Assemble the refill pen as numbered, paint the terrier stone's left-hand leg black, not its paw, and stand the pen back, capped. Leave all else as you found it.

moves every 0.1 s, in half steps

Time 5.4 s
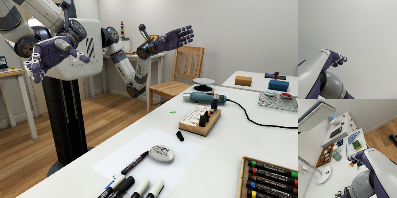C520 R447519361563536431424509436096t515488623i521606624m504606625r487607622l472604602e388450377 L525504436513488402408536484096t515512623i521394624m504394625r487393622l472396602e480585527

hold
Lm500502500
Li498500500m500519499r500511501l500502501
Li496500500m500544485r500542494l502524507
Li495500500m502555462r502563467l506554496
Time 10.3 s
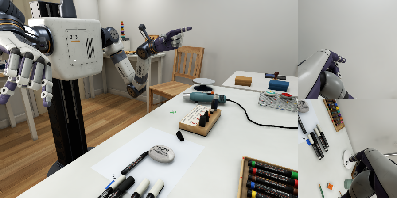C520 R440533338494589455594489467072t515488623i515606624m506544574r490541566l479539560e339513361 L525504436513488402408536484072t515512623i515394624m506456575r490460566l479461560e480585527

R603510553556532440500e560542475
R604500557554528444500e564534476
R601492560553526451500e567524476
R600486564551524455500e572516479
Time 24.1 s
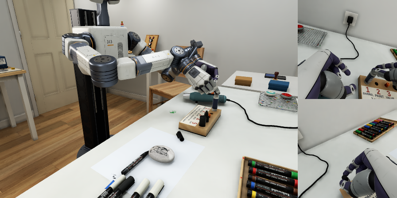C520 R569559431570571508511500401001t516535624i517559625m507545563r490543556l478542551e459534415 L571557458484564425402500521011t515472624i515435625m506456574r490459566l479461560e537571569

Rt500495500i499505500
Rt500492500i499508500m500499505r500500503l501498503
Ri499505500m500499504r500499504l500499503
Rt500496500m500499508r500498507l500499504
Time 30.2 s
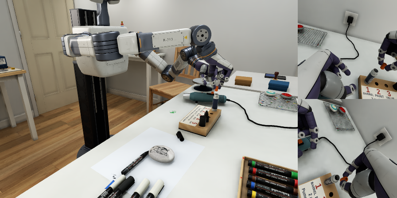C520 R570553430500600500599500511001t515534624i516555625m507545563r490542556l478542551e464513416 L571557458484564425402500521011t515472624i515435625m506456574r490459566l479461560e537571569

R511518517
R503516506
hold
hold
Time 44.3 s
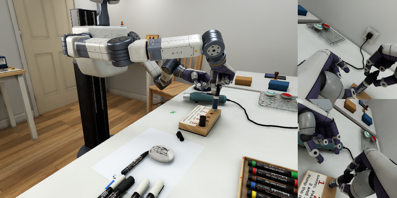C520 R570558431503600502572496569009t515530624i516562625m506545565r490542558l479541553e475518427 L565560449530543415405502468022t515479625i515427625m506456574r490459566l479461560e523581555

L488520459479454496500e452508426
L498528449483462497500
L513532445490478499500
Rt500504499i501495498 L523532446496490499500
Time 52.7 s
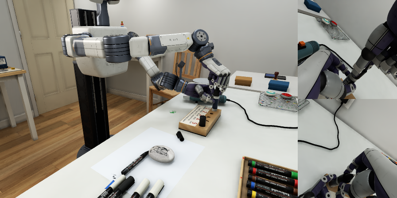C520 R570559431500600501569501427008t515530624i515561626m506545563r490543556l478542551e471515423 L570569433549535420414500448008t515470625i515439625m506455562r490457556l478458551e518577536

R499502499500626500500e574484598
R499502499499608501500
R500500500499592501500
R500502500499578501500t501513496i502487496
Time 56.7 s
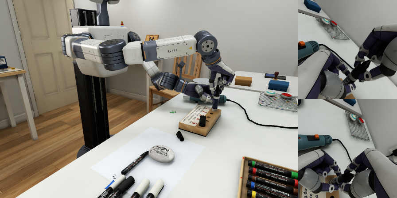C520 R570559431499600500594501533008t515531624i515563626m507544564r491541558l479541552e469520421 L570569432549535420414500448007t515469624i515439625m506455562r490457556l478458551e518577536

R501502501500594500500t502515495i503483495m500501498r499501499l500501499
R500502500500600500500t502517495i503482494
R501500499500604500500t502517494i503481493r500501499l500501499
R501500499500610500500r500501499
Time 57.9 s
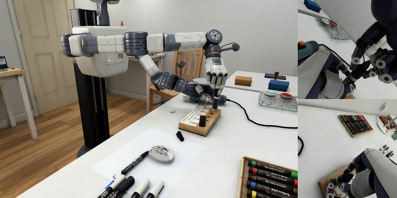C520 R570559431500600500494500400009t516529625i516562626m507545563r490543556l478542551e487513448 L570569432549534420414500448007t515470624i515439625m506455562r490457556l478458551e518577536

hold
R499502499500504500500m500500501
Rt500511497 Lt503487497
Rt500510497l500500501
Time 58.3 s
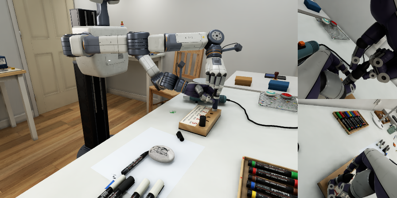C520 R570559431500600500490500401009t516530625i516562626m507545563r490543556l478542551e489513453 L570569432549535420414500448008t515470624i515439625m506455562r490457556l478458551e518577536

Rt500505499i500497499
R501498499t500499500i500499500m500500499l500500499
Rt500497500i500502500l500500499
Rt500496500i500504500
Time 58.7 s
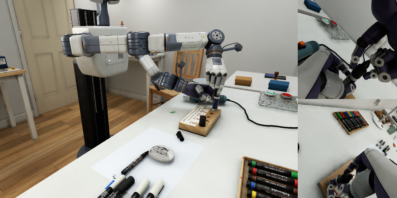C520 R570559430500600500490500401013t517526625i516563626m507545563r490543556l478542551e489513453 L570569433549535420415500448007t516470625i515439625m506455562r490457556l478458551e518577536

R500500500500484500500t500496500i500507500m500499503r500498502l500500501
R501500501500456500500t499497500i500505500m500499506r500498504l501498505
R500500500500434500500r500498507l501498504e450492398
R500500500500418500500t499501500i499500500m499500506l501498506
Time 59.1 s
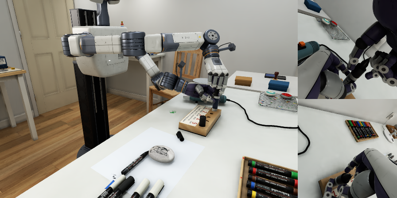C520 R570559430500600500518500402018t516523625i516569626m507544568r490541562l478540555e485513442 L570569433549535420415500448007t516469625i515439625m506455562r490457556l478458551e518577536

R500500500500400500500m499500506 Lt500488496
R500500503503384500500m500500502r500500502l500499504
R499500501503376500500m500500502r500500502l500500502e426512408
R499498501501376499500m500500502r500500502
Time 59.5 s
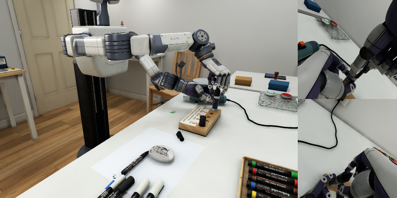C520 R570559431499600500572501431017t515525625i515569626m506544572r490540564l478539559e472513424 L570569433549535420414500448007t516469624i515438625m506455562r490457556l478458551e518577537

R501498501501382499500e449514449 Le500500500
R501500501501390499500
R503500500501396499500
R501500499501398499500e507526504
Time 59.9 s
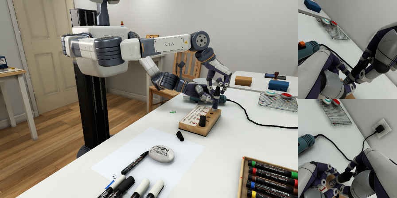C520 R570559431499600500600501505017t515525625i515569626m506544574r490540566l478539559e465517417 L570569433549535420415500448007t515469624i515438625m506455562r490457556l478458551e518577536

R500500500501404499500
R501500501501408499500
R500502500500412500500
R500502500500426500500t499506500i500493500
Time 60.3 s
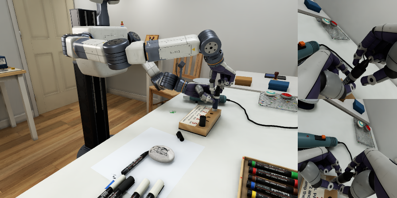C520 R570559431499600500581500559016t515525625i515569626m506544574r490540566l478539559e472520424 L570569433549535420415500448007t515469624i515438625m506455562r490457556l478458551e518577536

R499502501500454500500
Rt500506500i501493500
Rt500506499i500499499
Rt501502499i501495499
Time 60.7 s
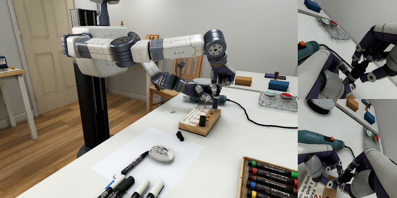C520 R570559431500600500572500570009t515531625i515565626m506544574r490540566l478539559e477519430 L570569433549535420415500448007t515469624i515439625m506455562r490457556l478458551e518577536

R500500500t501508498i502488497m500500499r500500499l501500499
Rt501513496i503482495m500500497r500500497l501500497
Rt501518494i503480493
Rt501514496i502485495m500500497r500500497l501500497
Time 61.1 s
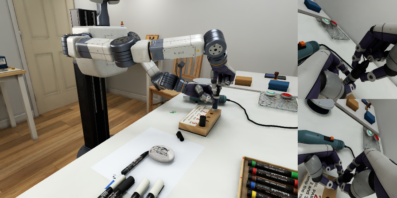C520 R570559431500600500572500569007t515531624i515563626m506544572r490540563l479539557e477519430 L570569433549535420414500448007t515469624i515439625m506455562r490457556l478458551e518577536

Rt501508498i501491498m500500497r500500497l501500498
Rm500500497l500500498
R500502500m500500497r500500497l500500498
R501502499500510500500i502490497m500500497l500500498
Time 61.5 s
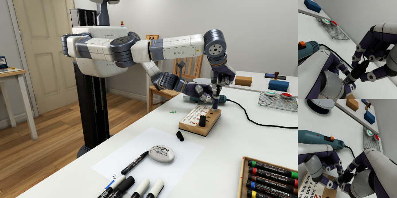C520 R570559431500600500572500569008t514531624i515564626m506544568r490540559l479539554e477519430 L570569433549535420415500448007t515469624i515439625m506455562r490457556l478458551e518577536

R500502497500538500500
R500502497500566500500m500500497r499501498l500501499e443504433
R499502499499584499500t502510497i501488496m500500497l500501499
R499502501500590500500t502511497i501487496l500501499
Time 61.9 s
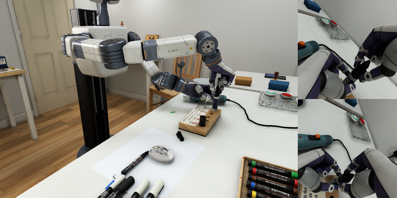C520 R570559431499600500594501535007t514531624i515563626m507544564r490541558l479540552e469520421 L570569432549535420414500448007t515469624i515439625m506455562r490457556l478458551e518577536

R500500503500596500500t503514496i502485495m500501498r500501499l500501499
R500502500500600500500t503516495i503484495e489488489
R501500499500608500500t503518494i503482494r500501499l500501499e507506507 Le500500500
R501502499501612499500r500501499
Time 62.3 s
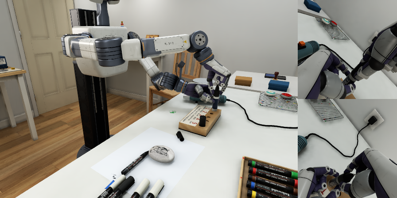C520 R570559431499600500596501471007t515531624i516563626m507545563r490542557l478541551e466517418 L570569433549535420414500448007t515469624i515439625m506455562r490457556l478458551e518577536

R501500499500620500500
R501500499499626499500r500501499
R501500499499628501500
R501502499499620501500e574480604
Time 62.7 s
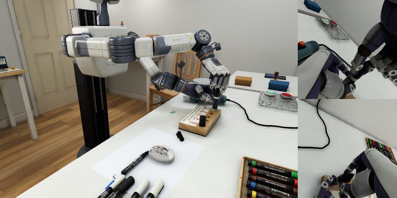C520 R570559431500600501547501412007t515531624i515562626m507545563r490543556l478542551e476516428 L570569432549534420414500448007t515470624i515439625m506455562r490457556l478458551e518577536

R499500499499604501500
R499500499497588500500
R499500499500572500500t502512496i502488496
R499500499500546500500t500504499i500496499
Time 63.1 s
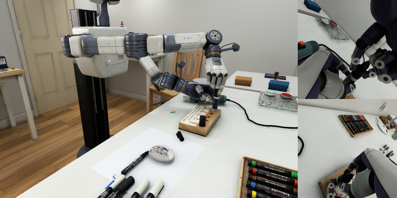C520 R570559431500600501494501400008t515530624i516562625m507545563r490543556l478542551e487514448 L570569432549534420414500448007t515470624i515439625m506455562r490457556l478458551e518577536

R497498500t500499500i500502500
Rt500498500i499504500
R500500497500494500500t500496500i500506500m500500501r500500501
R501500499500470500500t500496500i500506500m500500502r500499502l500499501
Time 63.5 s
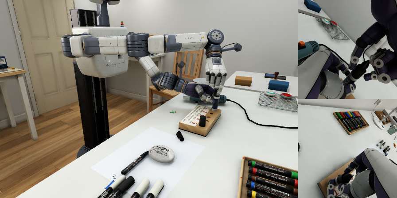C520 R570559431500600500492500400015t515526625i515567625m507545563r490543556l478542551e489514452 L570569433549535420415500448007t515470624i515439625m506455562r490457556l478458551e518577536

R503500500500444500500t500496500i500503500m500499507r500498506l501498505e461494412
R500500500500426500500t501498500m500500506r500499504l500499504
R500500500500408500500t501500500m500500506l500499503
R500502503501390501500t500501500m500500502r500498503l501498503
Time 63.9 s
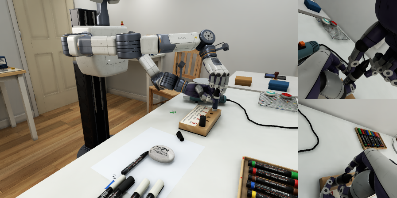C520 R570559431500600500533500405018t515523625i515569625m507545570r490541561l478540555e481514435 L570569433549535420415500448007t515469624i515439625m506455562r490457556l478458551e518577537

R500500503501378501500m500500502r500498504l501499503
R499500501501376499500m500500502e428516416
R500498500501378499500r500500502
R500498500501386499500m500500502l500500501e459512459
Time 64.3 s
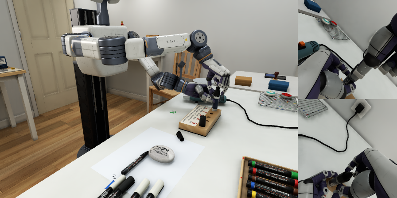C520 R570559431499600500593501464017t515524625i515569625m507544572r490539565l479539558e468517420 L570569433549535420414500448007t515469624i515439625m506455562r490457556l478458551e518576537

R501498501501392499500r500501501l500500501
R501498501501396499500r500501501
R501498501501398499500m499499501
R501500501501402499500
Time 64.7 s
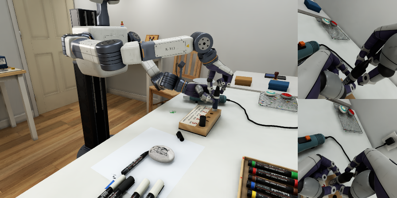C520 R570559431499600500596501529017t515524625i515569625m506544574r490540566l478539559e466521418 L570569433549535420415500448007t515469624i515439625m506455562r490457556l478458551e518577536

R500500500501410499500
R500502500500416500500t500505500i500495500
R499502501500442500500t500506500
R500500503500470500500i500495500
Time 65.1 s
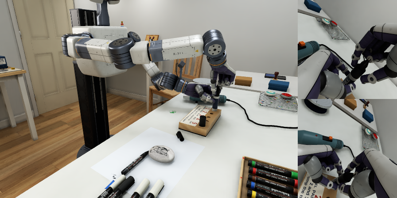C520 R570559432500600500573500569010t515529625i515566626m506543574r490540566l478539559e476520429 L570569433549535420415500448007t515469624i515439625m506455562r490457556l478458551e518577536

Rt500505500i500494500 Lt502489497i502511496
Rt500504500i500499500
Rt500502499i500496499
Rt501509497i502489497m500500499r500500499l500501499
Rt501515495i502483494m501500497r500500497l501500497
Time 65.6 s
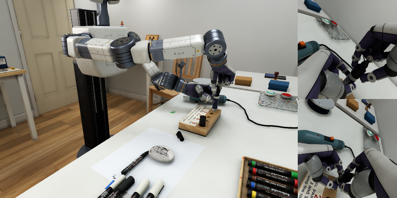C520 R570559431500600500572500570008t515531624i515564626m506543574r490540566l478539559e477520430 L570569433549535420414500448007t516470624i516439625m506455562r490457556l478458551e518577536

Rt502517495i503481494l501501497
Rt501514496i502485495m500500497r500500497
Rt501512497i502488497m500500497r500500497l501501498
Rm500500497r500500497l500500498
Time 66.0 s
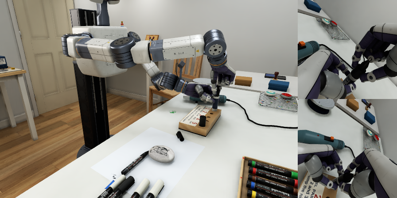C520 R570559431500600500572500570007t515531624i515563626m506543570r490540562l479540556e477520430 L570569433549535420414500448007t516470624i516439625m506455562r490457556l478458551e518577536

R500502500500504500500t501507498i501492498m500500497r500500497l500500498
R501502499500528500500m500500497r500500497l500500498e471504464
R501502499500556500500m500500497l500501498
R499502499500578500500t501508498i501491497m500500497r500501498
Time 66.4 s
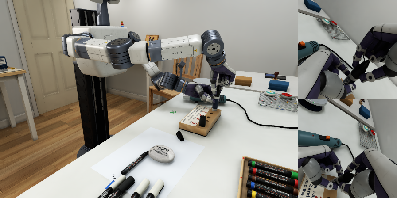C520 R570559431500600500578500562008t515531624i515563626m507544567r491540559l479540553e473520425 L570569433549535420414500448007t516470624i516439625m506455562r490457556l478458551e518577536

R499502499500588500500t502510497i502489496l500501499
R500502500500596500500t502512496i502488496m500501498l500501499
R501500501500602500500t501514496i502486496r499501499l500501499
R500500500501604499500t501515495i502485495m500501499
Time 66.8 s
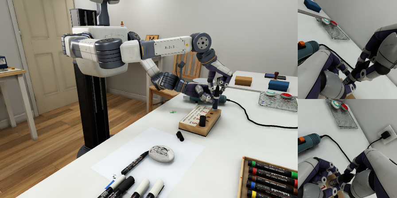C520 R570559431499600500599501510007t515531624i515563625m507544564r491541557l478542552e465518417 L570569433549535420414500448007t515470624i516439625m506455562r490457556l478458551e518577536

R501500499500606500500t502516495i503483494r499501499
R501500499500614500500r500501499
R501500499500622500500
R501500499499628499500t501516495r500501499
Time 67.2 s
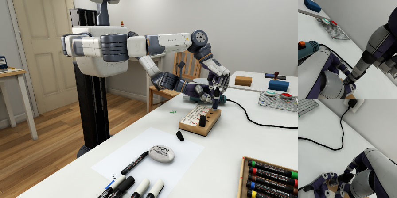C520 R570559431499600501583501444007t516531624i516563625m507545563r490542556l478542551e471514423 L570569433549535420414500448008t515470624i516439625m506455562r490457556l478458551e518577536

R500500497497624500500
R500500500499610501500
R500500500500592500500
R499502499500580500500
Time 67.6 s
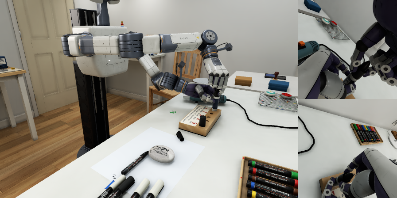C520 R570559431500600500522500403007t516531624i516562625m507545563r490543556l478542551e484514441 L570569432549534420414500448008t516470624i516439625m506455562r490457556l478458551e518577536

R497502500499558501500
R497500500499530501500
R499500499
hold
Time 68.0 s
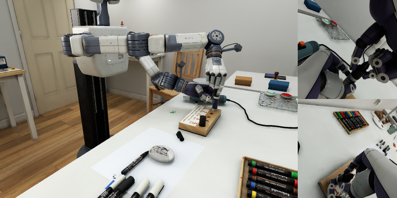C520 R570559431500600500490500401008t515531624i516562625m507545563r490543556l478542551e489514453 L570569433549534420414500448008t515470624i516440625m506455562r490457556l478458551e518577536

R500502497500500500500
hold
hold
R500500500 Lt501492498i500506498
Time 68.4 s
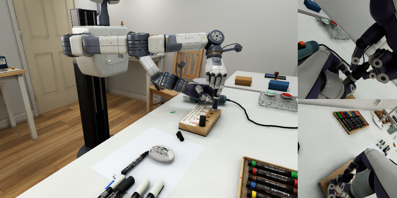C520 R570559431500600500490500401008t515531624i516562625m507545563r490543556l478542551e489514453 L570569432549535420414500448008t515470624i516440625m506455562r490457556l478458551e518577536

Lt500498500i500501500
Lt500502500i500498500
Lt500503500i500496500
Lt500506500i500492500m500500501r500501501l500500501
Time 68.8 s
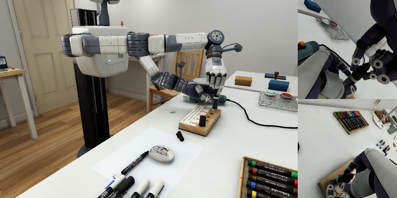C520 R570559431500600500490500401007t516531624i516562625m507545563r490543556l478542551e489514453 L570569433549535420415500448013t515474625i516437625m506455562r490457556l478458551e518577536

Lt501516499i500483500m500501505r500502504l500502504
Lt500514500m500501506l500501503
Lt500508500m500500506r500501506l500501504
Li500496500m500500506
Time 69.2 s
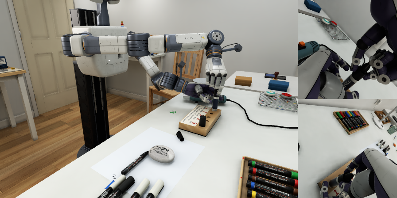C520 R570559431500600500490500401007t515531624i516562625m507545563r490543556l478542551e489514453 L570569433549535420415500448034t515488624i516421625m506456569r490459561l478460555e518577536

Lm500500505r500500504l501502504
Lm500501504r500500502
Lr500500502l501501503
hold
Rt502517494i502484495 Lr500501501
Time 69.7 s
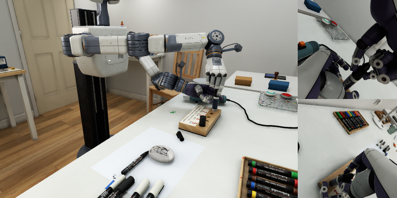C520 R570559431500600500490500401007t516531624i516562625m507545563r490543556l478542551e489514453 L570569433549535420415500448034t515487625i516420625m506457574r490459565l479461559e518577536

R500498500 L496498507r500501501
R500492500 L484488527
R500482500 L470478546504502496500
R499464501 L461468552516508485500
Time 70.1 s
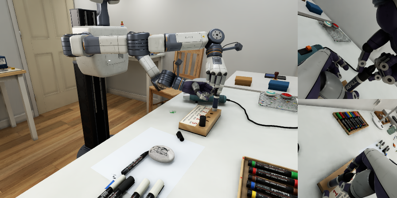C520 R570558430500600500490500401007t516532624i516563625m507545563r490543556l478542551e489513453 L567567437549535420414501448034t515487625i516420625m506457574r490460566l479461559e518579540

R499454501500492500500 L459466541531518469500e532502550
R499450501500470500500e476468447 L465464518553530451500e553480546
R496456501500444500500e457470411 L467466501568538438500e568460543
R493462501500426500500e444474395 L468466490575542431500e572446536
